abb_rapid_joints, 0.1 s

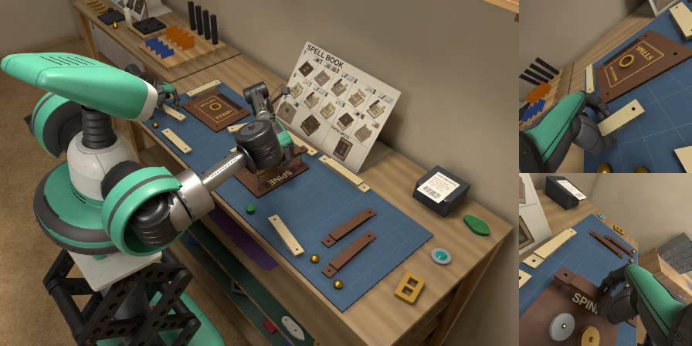R joints 107 5 -112 66 89 -107 149, 544 -69 103, 2 0 -100, -3 -100 0, 22, tips 16 28 124, 24 65 126, 6 65 126, -10 42 59, -21 41 53. L joints -12 57 22 111 50 -65 17, 452 468 29, 1 0 -100, -98 -18 0, 33, tips 15 -22 124, 24 -70 125, 7 -71 125, -9 -40 66, -21 -39 59. Torso joints 258. Base. Camera -193 -859 1081, 46 56 -70, 77 -63 0
T_ROB_R: MoveAbsJ [107.1,4.6,-112.2,66.4,89.0,-106.9,148.6], vmax, fine, tool0;
T_ROB_R: g_MoveTo 21.6;
T_ROB_R: Set_thumb [15.9,28.4,124.0];
T_ROB_R: Set_index [24.0,64.9,126.0];
T_ROB_R: Set_middle [5.8,65.0,125.7];
T_ROB_R: Set_ring [-10.3,41.5,58.7];
T_ROB_R: Set_little [-21.4,40.8,53.4];
T_ROB_L: MoveAbsJ [-12.1,56.7,22.3,110.7,49.8,-65.3,17.4], vmax, fine, tool0;
T_ROB_L: g_MoveTo 33.1;
T_ROB_L: Set_thumb [14.8,-22.2,123.9];
T_ROB_L: Set_index [24.1,-70.0,125.4];
T_ROB_L: Set_middle [6.7,-70.6,125.2];
T_ROB_L: Set_ring [-9.5,-40.1,66.2];
T_ROB_L: Set_little [-21.2,-38.7,59.5];
Set_torso [257.9];
Set_base [0.0,0.0,0.0];

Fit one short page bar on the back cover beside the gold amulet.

T_ROB_R: MoveAbsJ [106.9,4.7,-112.1,66.5,89.2,-107.3,150.0], vmax, fine, tool0;
T_ROB_R: g_MoveTo 7.0;
T_ROB_R: Set_thumb [16.0,33.7,122.7];
T_ROB_R: Set_index [23.1,61.4,124.4];
T_ROB_R: Set_middle [6.4,62.9,124.4];
T_ROB_R: Set_ring [-9.7,41.0,59.2];
T_ROB_R: Set_little [-20.9,40.8,53.4];
T_ROB_L: MoveAbsJ [-12.3,56.4,22.1,110.7,49.4,-64.9,17.5], vmax, fine, tool0;
T_ROB_L: g_MoveTo 20.4;
T_ROB_L: Set_thumb [14.8,-29.9,124.3];
T_ROB_L: Set_index [24.1,-64.0,125.5];
T_ROB_L: Set_middle [6.7,-65.8,125.2];
T_ROB_L: Set_ring [-9.5,-40.1,66.3];
T_ROB_L: Set_little [-21.0,-38.7,59.5];
